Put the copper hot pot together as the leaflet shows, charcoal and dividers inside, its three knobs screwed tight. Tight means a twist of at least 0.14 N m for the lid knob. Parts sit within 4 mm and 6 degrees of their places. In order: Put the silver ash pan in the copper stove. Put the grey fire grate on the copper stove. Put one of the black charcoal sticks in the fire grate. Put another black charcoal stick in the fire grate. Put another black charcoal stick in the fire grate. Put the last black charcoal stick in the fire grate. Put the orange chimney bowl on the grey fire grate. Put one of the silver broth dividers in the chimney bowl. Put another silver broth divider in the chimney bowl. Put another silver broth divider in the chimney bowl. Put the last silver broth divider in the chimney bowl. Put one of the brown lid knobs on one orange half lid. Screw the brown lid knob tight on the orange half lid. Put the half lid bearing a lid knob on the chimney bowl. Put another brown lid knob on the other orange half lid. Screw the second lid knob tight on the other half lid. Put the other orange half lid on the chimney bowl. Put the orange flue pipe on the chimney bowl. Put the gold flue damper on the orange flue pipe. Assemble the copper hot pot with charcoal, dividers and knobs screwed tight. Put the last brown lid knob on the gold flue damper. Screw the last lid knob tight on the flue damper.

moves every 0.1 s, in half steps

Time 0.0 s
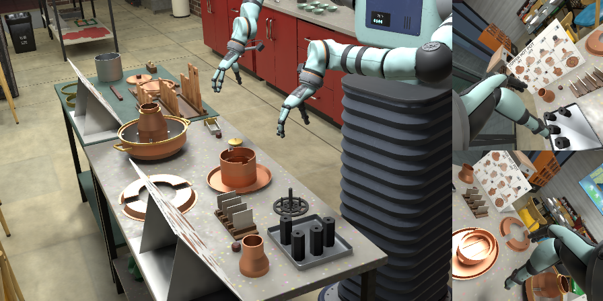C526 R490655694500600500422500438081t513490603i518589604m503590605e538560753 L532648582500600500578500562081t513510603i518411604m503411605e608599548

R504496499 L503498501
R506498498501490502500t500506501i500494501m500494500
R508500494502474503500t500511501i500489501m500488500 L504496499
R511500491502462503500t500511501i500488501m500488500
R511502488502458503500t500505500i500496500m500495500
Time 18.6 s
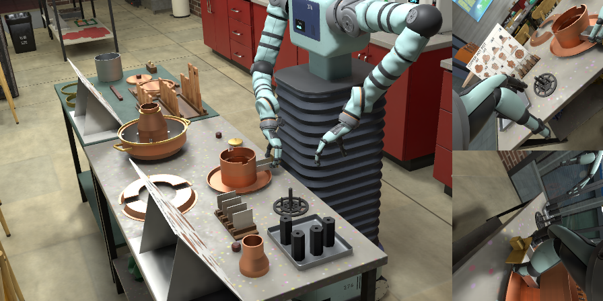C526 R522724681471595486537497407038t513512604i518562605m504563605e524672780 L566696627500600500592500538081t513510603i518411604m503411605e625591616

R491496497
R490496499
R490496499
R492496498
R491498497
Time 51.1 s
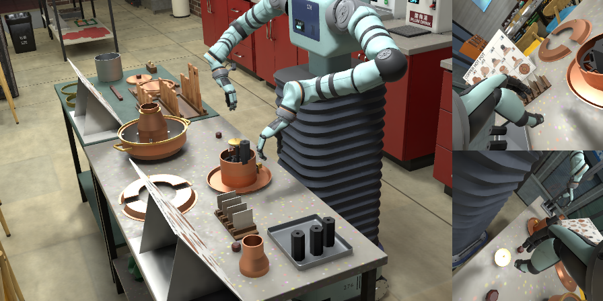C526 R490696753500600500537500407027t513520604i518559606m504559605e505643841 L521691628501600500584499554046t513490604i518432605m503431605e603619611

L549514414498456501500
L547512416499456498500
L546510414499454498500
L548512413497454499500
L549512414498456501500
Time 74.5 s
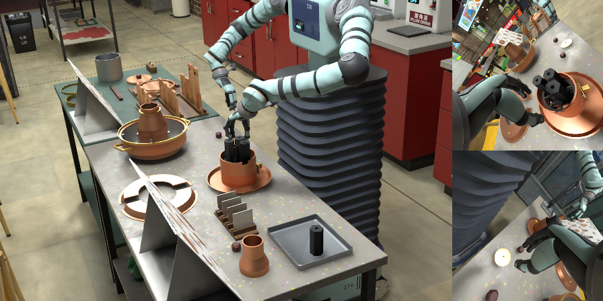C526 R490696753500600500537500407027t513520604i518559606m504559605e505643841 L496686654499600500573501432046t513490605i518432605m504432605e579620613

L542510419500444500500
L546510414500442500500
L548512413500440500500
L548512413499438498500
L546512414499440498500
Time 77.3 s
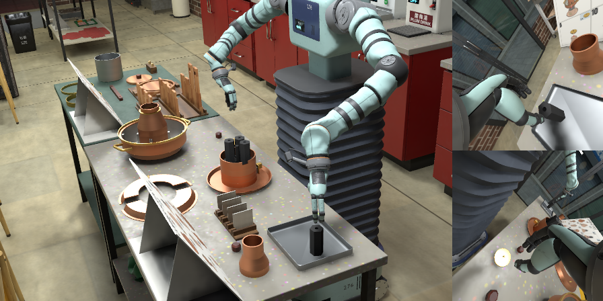C526 R490696753500600500537500407027t513520604i518559606m504559605e505643840 L544701557501600500504500600046t513490605i518432605m504431605e604625613

hold
L502514503501498502500
L502532503
L501538504
L499538503498498501500t500496499i499503500m500502500
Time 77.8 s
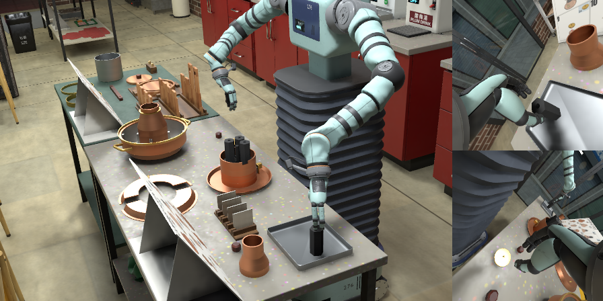C526 R490696753500600500537500407027t513520604i518559606m504559605e505643840 L543708558500600500503500600046t513490605i518432605m504432605e603629614

L501534502t500491499i499509500m500508500
L502524503t499487500i500512500m500511501
L502510503i500507500m500511500
Lt500497500i500501500m499500500
Lt501493498i500504499m500499499
Lt501488497i500507498m500501499
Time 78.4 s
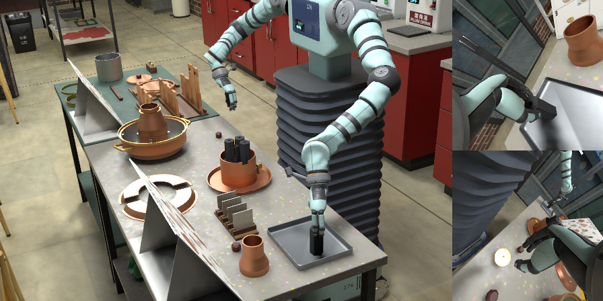C526 R490696753500600500537500407027t513520604i518559606m504559605e505643840 L544713558499600500502500600029t513481605i518440605m503439605e601633616

Li500508498m500503499
Lt501487497i499510498m500506499
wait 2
Lm500504499
hold
L503498501
hold
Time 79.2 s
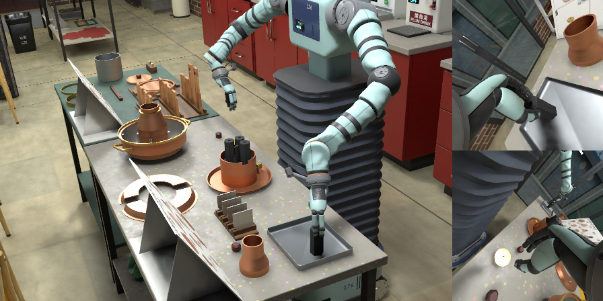C526 R490696753500600500537500407027t513520604i518559606m504559605e505643840 L544713558500600500502500600027t513480604i517441605m503440605e601633616

hold
L499474506500502500500
L496450512500506500500
L485450534500516500500
L471460558500526500500
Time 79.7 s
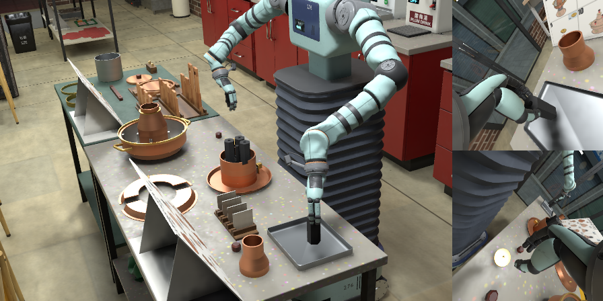C526 R490696752500600500537500407027t513520604i518559606m504559605e505643840 L541705563500600500511500599027t513480604i517441605m503440605e605628614

L462466576500534500500
L455470588502540499500e513474494
L453472592503542501500
L453472592503542501500
L453472592501542502500
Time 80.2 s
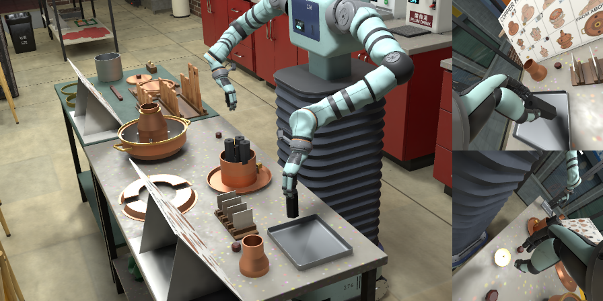C526 R490696753500600500537500407027t513520604i518559606m504559605e505643840 L529698587500600500547500588027t513480604i517441605m503440605e608622613

L453472592501542502500
L454472593502544499500
L454472593502544499500
L453472592501542502500
L453472592501542502500e472502497
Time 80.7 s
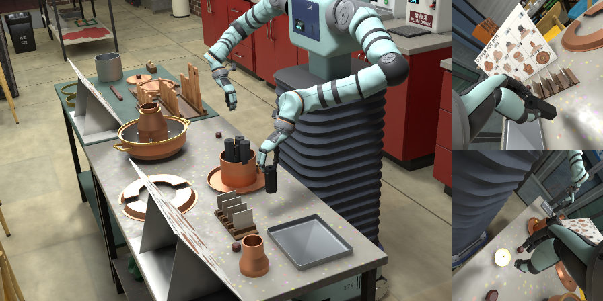C526 R490696753500600500537500407027t513520604i518559606m504559605e505643840 L517692610500600500575500566027t513480604i517441605m503440605e605623612

L453472592503542501500
L453470592503542501500
L455472591501542502500
L455472591500542500500
L455472591502542499500
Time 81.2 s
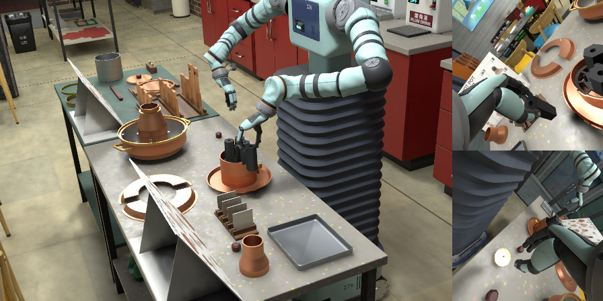C526 R490696753500600500537500407027t513520604i518559606m504559605e505643840 L503684637500600500596500527027t513480604i517441605m503440605e594625613

L457472587503540501500
L462476576501536502500
L469484564500530500500
L473498557501526502500
L476512550501524502500
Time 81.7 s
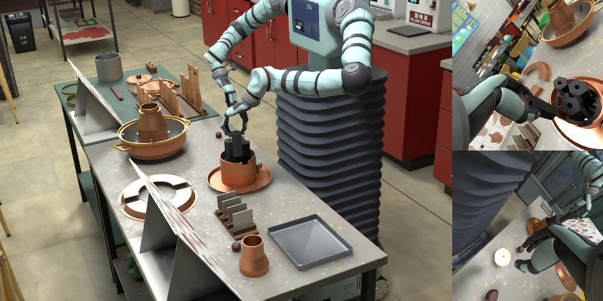C526 R490696753500600500537500407027t513520604i518559606m504559605e505643841 L493682656500600501600500496027t513480604i517441605m503440605e580629615

L480518542500520500500
L487520531500514500500
L494512516
hold
hold
hold
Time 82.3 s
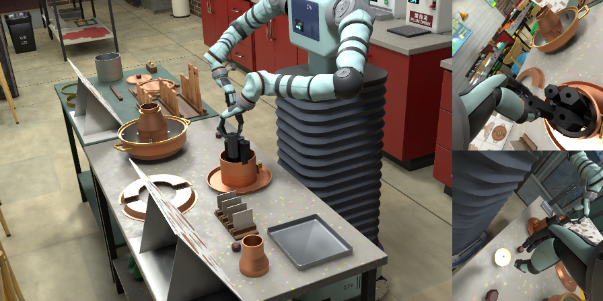C526 R490696753500600500537500407027t513520604i518559606m504559605e505643841 L490686662500600501599500488027t513480604i517441605m503440605e575633618

hold
L502500503
L504502507503500501500
L506504508
L506504508
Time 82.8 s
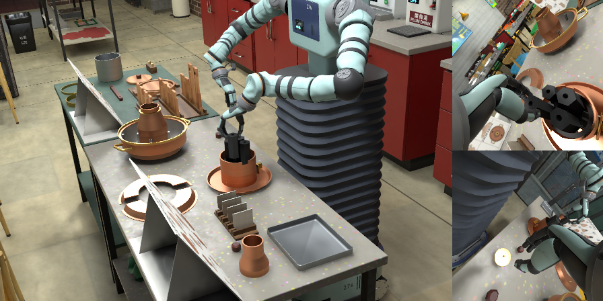C526 R490696753500600500537500407027t513520604i518559606m504559605e505643841 L491687663500600502599500488027t513480604i517441605m503440605e576634619

L504506507
L502508503
L503508501
L502506499
L502506499
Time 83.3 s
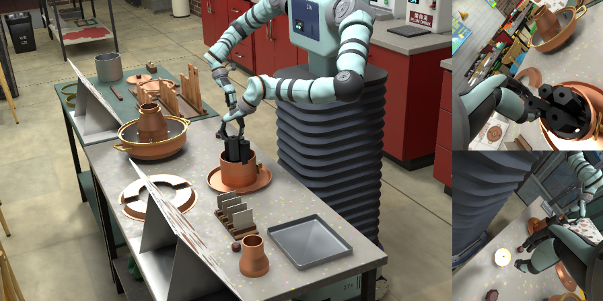C526 R490696753500600500537500407027t513520604i518559606m504559605e505643841 L491689663500600502599500488027t513480604i517441605m503440605e576635619

L503508501
L501508502
L501508502
L503506501
L502506499
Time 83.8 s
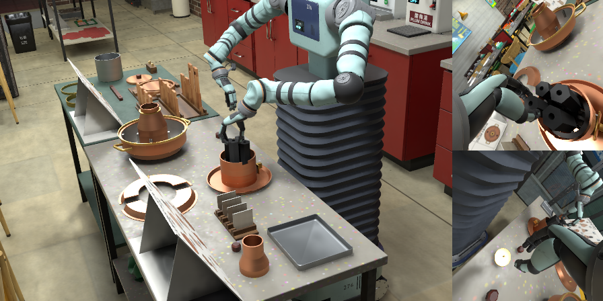C526 R490696753500600500537500407027t513520604i518559606m504559605e505643841 L491693663500600502599500488027t513480604i517441605m503440605e576637620

L502508499
L503508501
L503508501
L501506502
L501504502
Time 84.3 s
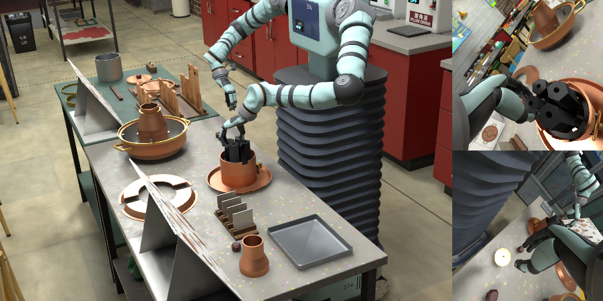C526 R490696753500600500537500407027t513520604i518559606m504559605e505643841 L491696663500600502599500488027t513480604i517441605m503440605e576639621

L501504502
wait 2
L502500499
hold
Lt500490498i500507499m500503499
Lt500497500i500502500m500501500
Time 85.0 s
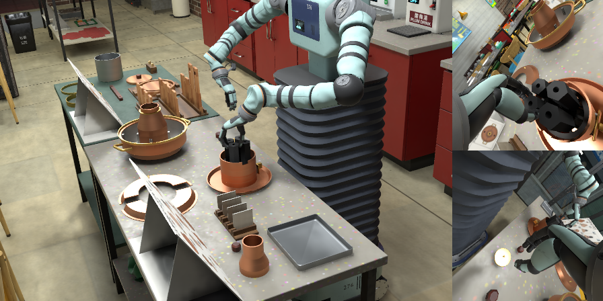C526 R490696753500600500537500407027t513520604i518559606m504559605e505643840 L491696663500600502599500488028t513481604i517441605m503440605e576639621

L503498501t500501500i500499500m500499500
Lt500501500i500499500
Lt500502500i500498500m500498500
hold
L503494501t500502500i500498500m500498500
L502472499t500507500i500493500m500493500
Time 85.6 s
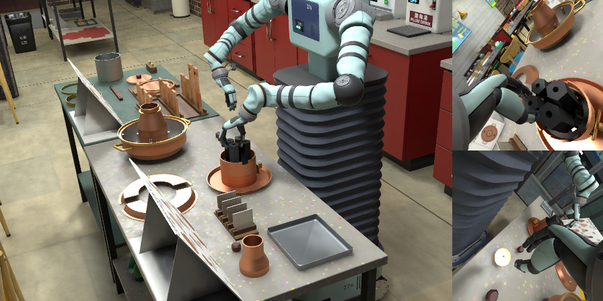C526 R490696753500600500537500407027t513520604i518559606m504559605e505643841 L491696663500600502599500488033t512483605i517438606m503438605e577639621

L501450497t500512500i500488500m500488500
L498440489t500517500i500484500m500484500
L493432483t501518500i500482500m500482500
L490422471t501517498i500487499m500484499
L486414461i500491498
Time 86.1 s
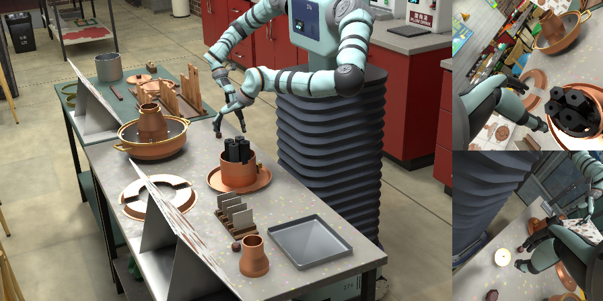C526 R490696753500600500537500407027t513520604i518559606m504559605e505643841 L489679659500600502599500488077t513505605i517416605m503415606e575629616

L487410458i500495499m500495500
L487408458500498500500
L487408458
L487408458
L485410460
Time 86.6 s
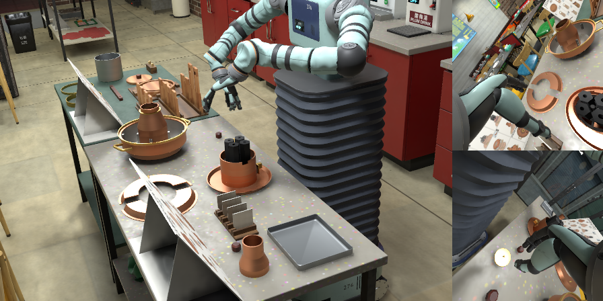C526 R490696753500600500537500407027t513520604i518559606m504559605e505643841 L485657649500600502599500489081t513511603i518411604m503410606e575612612

L485410460500498500500
L485408457
L487408458
L487410458
L485410460498498501500
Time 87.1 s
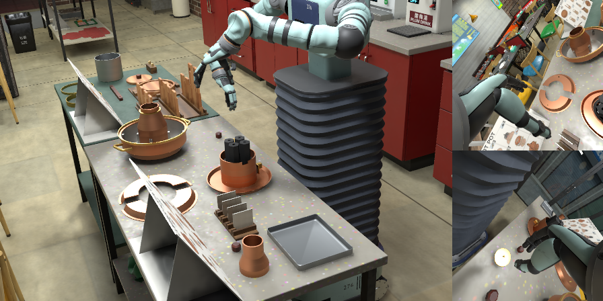C526 R490696753500600500537500407027t513520604i518559606m504559605e505643841 L480629635500600502599500490081t513511603i518411604m503410606e573600612

L485408460
L488408460
L488410460
L486410461497498499500
L486412461
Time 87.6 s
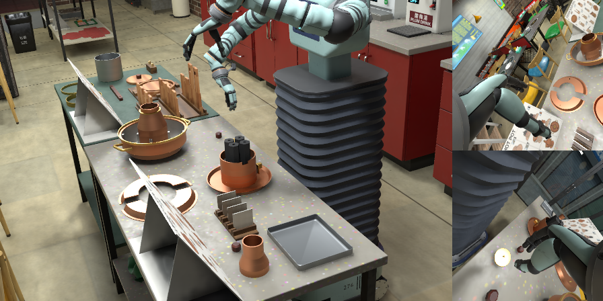C526 R490696753500600500537500407027t513520604i518559606m504559605e505643841 L476605624500600501600500491081t513511603i518411604m503410606e566589615

L488418465498498501500
L491436472
L495456482
L499476491
hold
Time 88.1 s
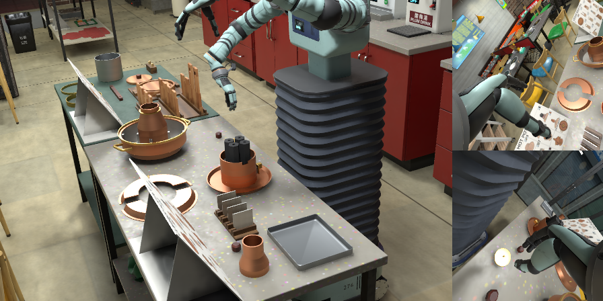C526 R490696753500600500537500407027t513520604i518559606m504559605e505643841 L473590617500600501600500491081t513511603i518411604m503410606e559581619

hold
hold
hold
B500500498
B497499489
B493499474
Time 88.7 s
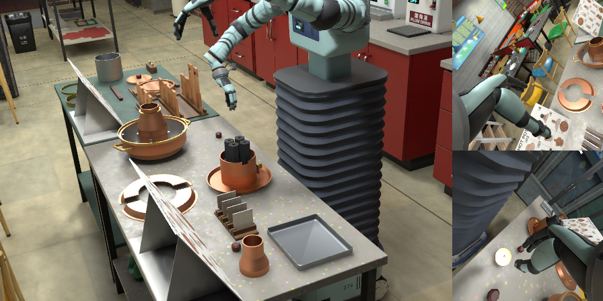C526 R490696754500600500536500407027t513520604i518559606m504559605e507643842 L471590618500600501600500490081t513511603i518411604m503410606e558582620

L506494506500500500500 B489499458
B485499446
B483499438
B483499434
B483499434
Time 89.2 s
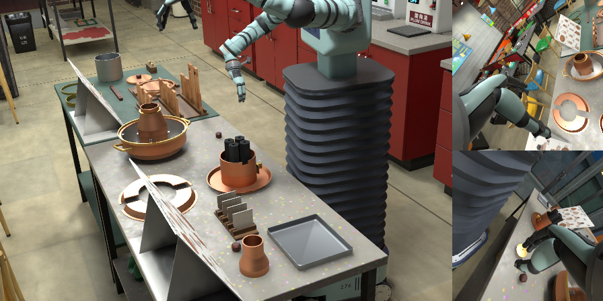C526 R503696776500600499515499401027t513520604i518559606m504559605e536643858 L456590647500600501595500470081t513511603i518411604m503410606e540581630

B484499440
B486499449
B490499462
B494499478
B498500490
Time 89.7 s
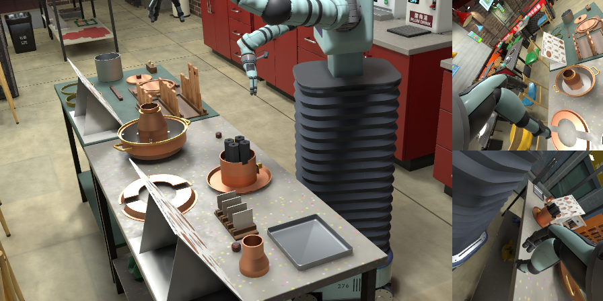C526 R515696791500600499499499400027t513520604i518559606m504559605e562643867 L448590672500600501589500454081t513511603i518411604m503410606e527581641

B500501487
B500501472
B499500457
B499501446
B499501438
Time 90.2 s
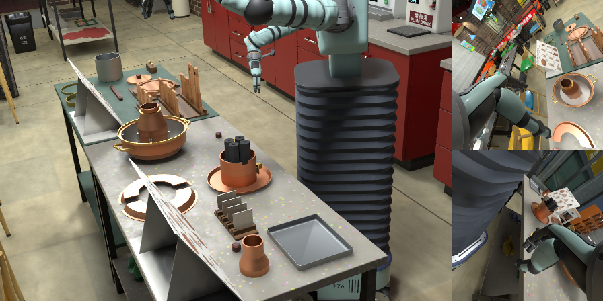C526 R521696800500600500486500401027t513520604i518559606m504559605e578643869 L439590691501600501582500443081t513511603i518411604m503410606e515581650

B499501434
B499501435
B500501441
B500501452
B499500466
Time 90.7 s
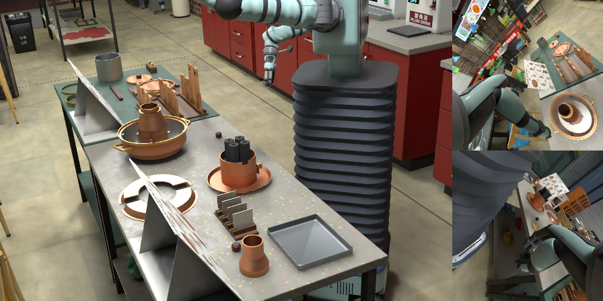C526 R536696815500600499463499407027t513520604i518559606m504559605e607643869 L430590728501600500567500426081t513511603i518411604m503410606e495581670

B499500482
hold
hold
hold
hold
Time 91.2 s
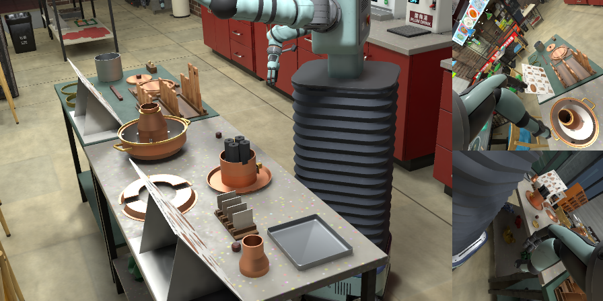C526 R538696817500600500460500408027t513520604i518559606m504559605e611643868 L430590733501600500564500424081t513511603i518411604m503410606e493581673

hold
hold
hold
hold
hold
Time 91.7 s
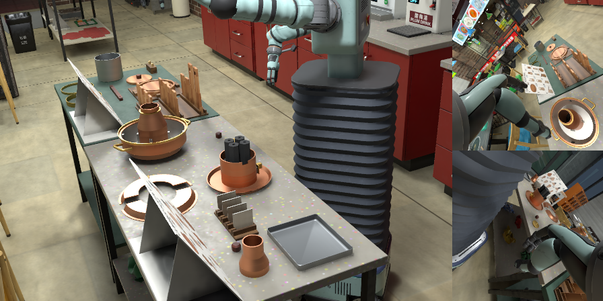C526 R538696817500600500460500408027t513520604i518559606m504559605e611643868 L430590733501600500564500424081t513511603i518411604m503410606e493581673

hold
hold
R502500499 L503498501
R502506499e495502503 L503506501e498510504
R502514499e493508507 L502516499e495522503
R502522499e492516510 L502524499e495532503
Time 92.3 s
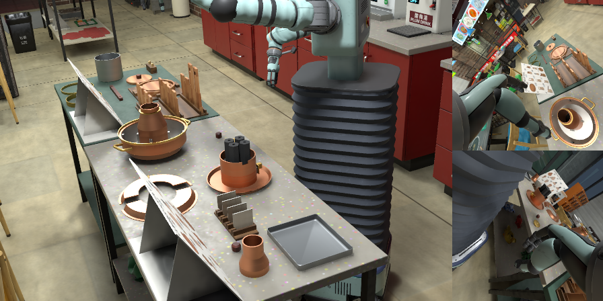C526 R538699817500600500461500408027t513520604i518559606m504559605e610644869 L430592733501600500564500424081t513511603i518411604m503410606e492584673

R502530499e492524510 L502530499e494538502
R503538501e494532509 L502538499e493544500
R502544499e493538507 L502544499e492550498
R502548499e492540506 L502548499e492552498
R502544499499500498500e492538506 L502546499e492548498
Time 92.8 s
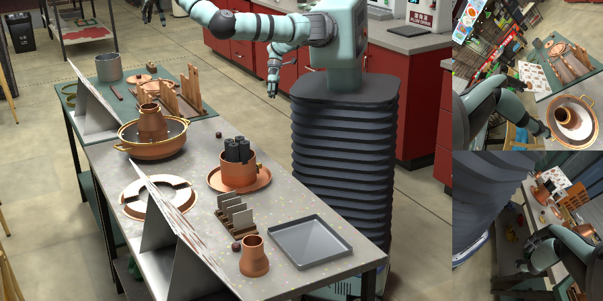C526 R538712817500600499460500408027t513520604i518559606m504559605e609653871 L430606733501600500565500424081t513511603i518411604m503410606e490597672

R503536501e493534507 L502536499499500498500e491540501
R503534501e494534509 L503534501e491538501
R502538499e493536507 L503538501e492544498
R502536499e493536507 L502536499e492544498
R502536499e493534507 L502536499e492542498
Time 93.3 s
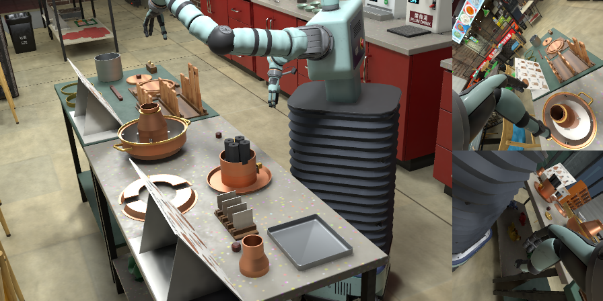C526 R539723817501600499460500408027t513520604i518559606m504559605e607663873 L429618733501600500565499424081t513511603i518411604m503410606e488609671

R502536499e491534508 L502536499e492542498
R502534499e491536508 L502534499e490542499
R502538499e491538508 L502538499e489544498
R501538502e491538508 L503538501e489544498
R503538501e491538508 L503536501e489544498
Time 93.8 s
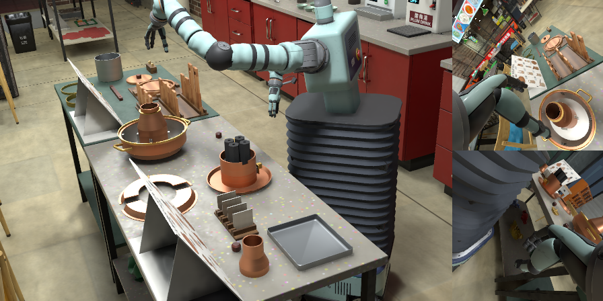C526 R539735817501600499460500408027t513520604i518559606m504559605e606672876 L429629733501600500565499424081t513511603i518411604m503410606e486621669

R502536499e489538509 L504536499e489544498
R502538499e489538509 L503538498e489546498
R502538499e489538509 L502538499e487546499
R502538499e489538509 L502536499e487546499
R500538500e489538509 L502536499e487544499
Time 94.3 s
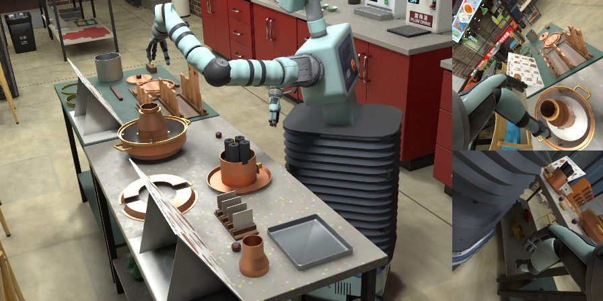C526 R538746817501600499460500408027t513520604i518559606m504559605e603683879 L429641733501600500565499424081t513511603i518411604m503410606e484633667

R502536499e489538509 L503536501e487542499
R503536498e489538512 L504536499e487544499
R503538501e487538513 L503536498e487548499
R500538500e486540512 L503538498e487548499
R500536500e486538512 L504534499e487546499
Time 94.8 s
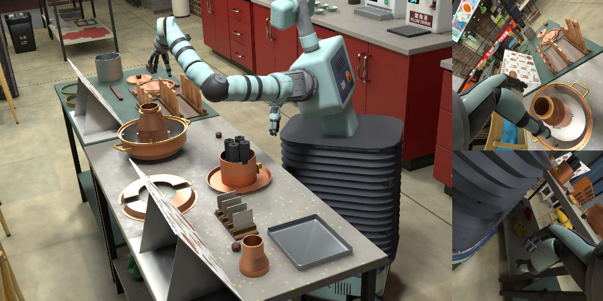C526 R538756817501600499460500408027t513520604i518559606m504559605e601693882 L429651733501600500565499424081t513511603i518411604m503410606e481646666

R502532499e486532514 L503530498e487544502
R502526499e486528514 L506522498e486542504
R502518499e487522513 L506514498e488534503
R502508499501500502500e489510509 L505506497501500502500e494518502
L505498497
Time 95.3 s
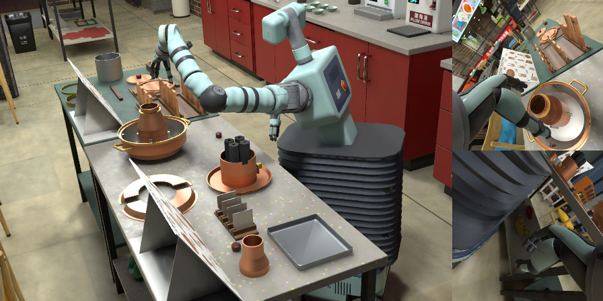C526 R538763817500600500460500408027t513520604i518559606m504559605e598699886 L430657733500600500565500424081t513511603i518411604m503410606e479655665

L506494498
R503500501
hold
hold
hold
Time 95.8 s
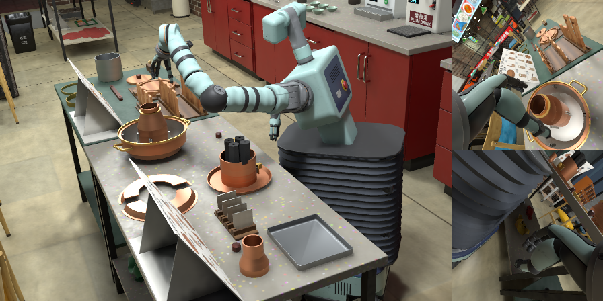C526 R538763817500600500460500408027t513520604i518559606m504559605e598699886 L430656733500600500565500424081t513511603i518411604m503410606e479655665

hold
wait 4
R499496498m500501500
R480478499500508500500t500494500i500506500m500506500
R460456501500518500500t500488500i500511500m500512500
R443440502500524500500t500484500i500516500m500516500
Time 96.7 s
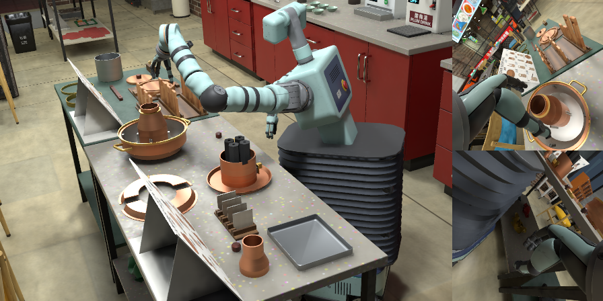C526 R535759817500600500456500410033t513517604i518562606m504562606e595698886 L430656733500600500565500424081t513511603i518411604m503410606e479655665

R432432502500528500500t500482500i500517500m500517500
R428430500500528500500t500482499i500518499m500518499
R430430499498528501500t500485499i500513499m500514500
R433430497499530503500i500507499
R436430495501530502500i500502499m500504500
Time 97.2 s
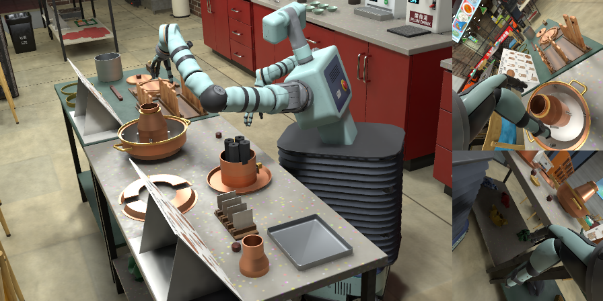C526 R514739817500600500432500427081t513490603i518588605m504588606e580695887 L430656733500600500565500424081t513511603i518411604m503410606e479655665

R440434492500528500500
R445440489500526500500
R447450485500526500500
R449460481499528503500
R449470471499530503500
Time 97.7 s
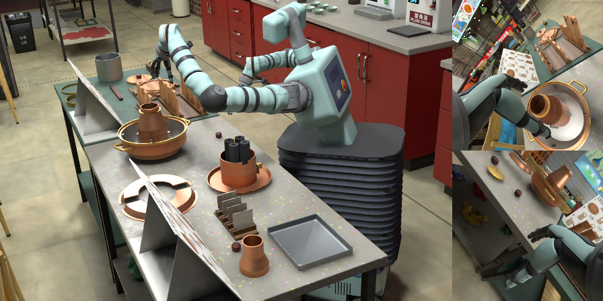C526 R499725815501600500416500445081t513489603i518589604m503590605e562691884 L430656733500600500565500424081t513511603i518411604m503410606e479655665

R447474461500534500500
R444476446500540500500
R439476435501544502500
R445476426501546502500
R453478419499544503500
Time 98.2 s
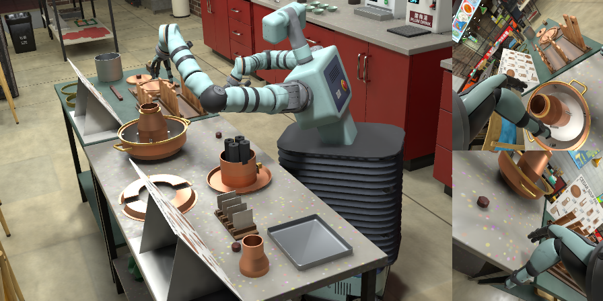C526 R481718799501600500401501484081t513489603i518589604m504590605e535687869 L430657733501600500565500424081t513511603i518411604m503410606e479655665

R461478413499542503500
R466480410500542500500e419464393
R469482407500540500500e431462390
R474484411498538501500e447460391
R483488432499530503500e465470412
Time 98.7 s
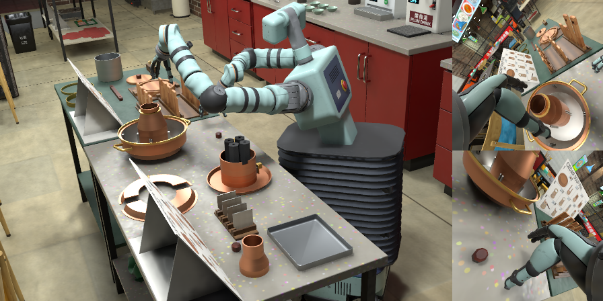C526 R471714776501600500402501520081t513489603i518589604m504590605e514674840 L430657732501600500565500424081t513511603i518411604m503410606e479655665

R493492454499520503500
R499496477
R501496494500502500500
hold
hold
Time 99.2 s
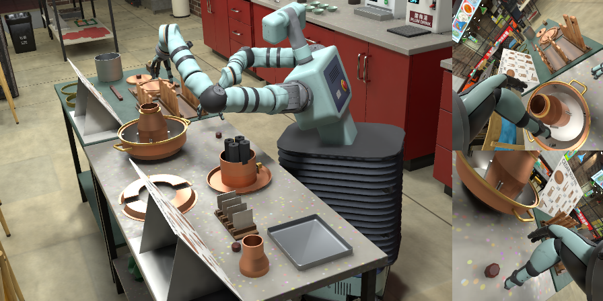C526 R469713767500600500405500532081t513489603i518589604m504590605e511671832 L430657733501600500565500424081t513511603i518411604m503410606e479655665

hold
hold
B505493500
B514482500
B522474501
R499502513497500499500 B523473501
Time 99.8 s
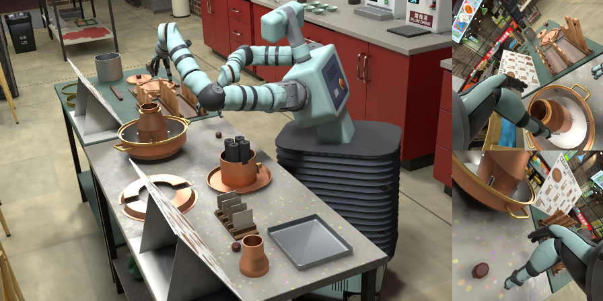C526 R467712775500600500405500532081t513489603i518589604m504590605e509671841 L428656740500600501565500424081t513511603i518411604m503410606e476655674

B517479500
hold
hold
hold
hold
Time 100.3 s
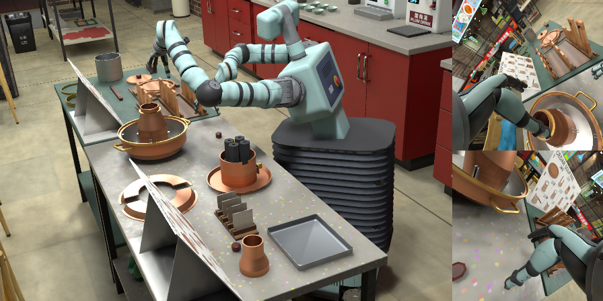C526 R465712781500600500405500532081t513489603i518589604m504590605e507671847 L427656746500600501565501424081t513511603i518411604m503410606e475654679

hold
hold
hold
hold
hold
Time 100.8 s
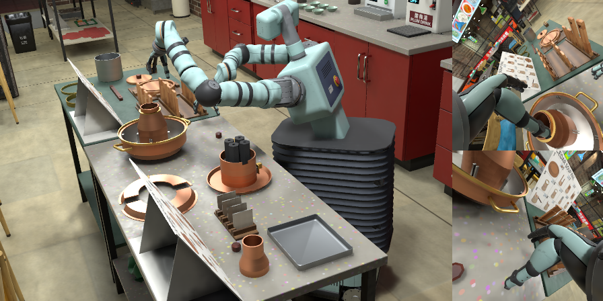C526 R464713782500600500405500532081t513489603i518589604m504590605e507671847 L426656747501600501565500424081t513511603i518411604m503410606e475655680

hold
hold
hold
hold
hold
